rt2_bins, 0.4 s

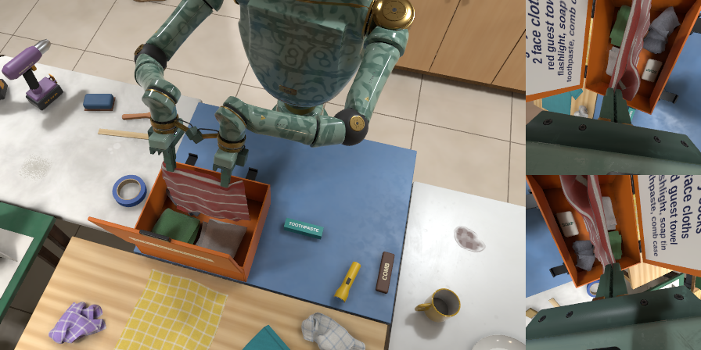R 565 -175 302, 36 11 -92, 92 11 38, 2. L 550 -23 294, 38 -3 -92, -92 -11 -38, 2. Base. Camera 1025 304 1368, -43 -20 -88, -38 92 -2

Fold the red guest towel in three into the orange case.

0 138 129 119 128 128 128 249 137 129 121 128 127 128 251 128 128 128
